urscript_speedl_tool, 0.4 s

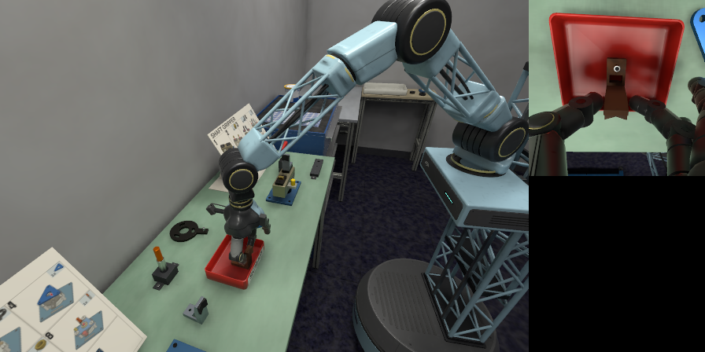R -76 581 520, -1 100 3, 34 -3 94, 33, tips 0 -30 176, 30 97 175, 0 26 177, -30 96 175. Camera 1511, -2 53 85, 100 4 0

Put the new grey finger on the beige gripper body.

speedl(in_tool([0.000, 0.000, -0.010, 0.00, 0.00, 0.00]), a=5)
rq_move(176)
set_thumb([0.000, -0.007, 0.000])
set_index([0.000, 0.045, -0.032])
set_middle([0.000, 0.010, 0.001])
set_ring([0.000, 0.047, -0.033])
